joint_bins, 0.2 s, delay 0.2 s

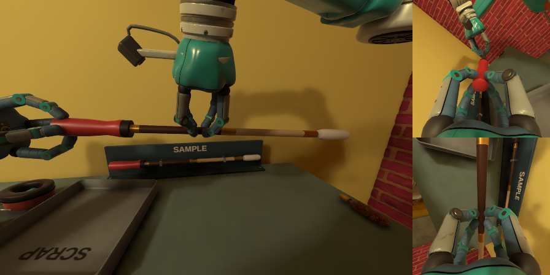R joints 94 35 -68 118 75 -95 148, 405 -37 1053, 42 3 -91, 63 -73 27, 14, tips 0 -13 122, 15 0 122, 0 14 123, -14 0 122. L joints 20 40 -7 106 -52 68 -160, 411 174 1057, 0 -100 4, -100 -1 -10, 21, tips 0 15 121, 16 0 121, 0 -19 122, -18 0 122. Torso joints 450. Base. Camera 169 -14 1094, 96 -14 -24, -15 -99 0

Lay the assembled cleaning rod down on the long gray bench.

128 128 128 128 128 128 128 0 128 128 128 128 128 128 128 128 128 128 128 128 128 128 128 128 128 128 128 45 128 139 133 147 130 140 130 107 139 109 130 137 128 128 128 128
